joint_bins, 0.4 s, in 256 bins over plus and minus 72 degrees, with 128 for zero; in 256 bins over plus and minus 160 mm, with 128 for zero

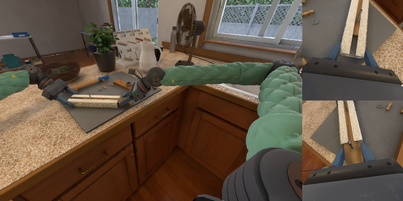R joints 97 75 -99 132 -94 36 6, 652 -228 37, 46 63 -63, 81 -59 0, 48. L joints 87 30 -86 83 -45 79 -78, 804 -23 28, -45 -61 -65, -81 59 0, 65. Torso joints 539. Base. Camera 136 -52 406, 68 -46 -57, -55 -83 0

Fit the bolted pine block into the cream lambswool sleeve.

128 127 128 128 128 129 129 143 128 128 128 128 128 128 128 127 128 128 128 128
